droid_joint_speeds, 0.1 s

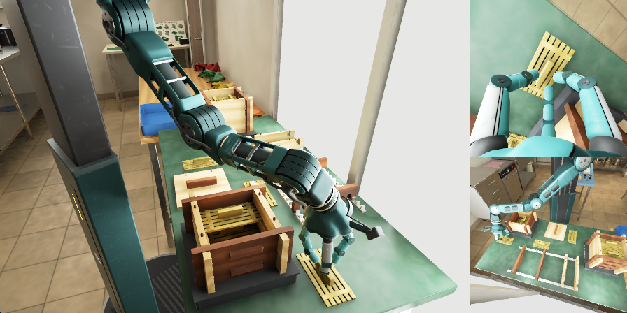R joints 88 46 50 33 -72 112, 152 -589 54, -5 -11 -99, -90 44 0, 26, tips 0 -28 152, 15 9 152, -16 9 152. Torso joints 707. Base. Camera -263 -769 562, 58 64 -50, 73 -68 -2

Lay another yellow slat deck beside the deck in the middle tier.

[0.00, -0.01, -0.22, 0.02, 0.23, -0.06, 0.83, 0.000, 0.000, 0.000, 0.000, 0.000, 0.000, 0.000, 0.000, 0.000, 0.000, 0.000, 0.000, 0.00]
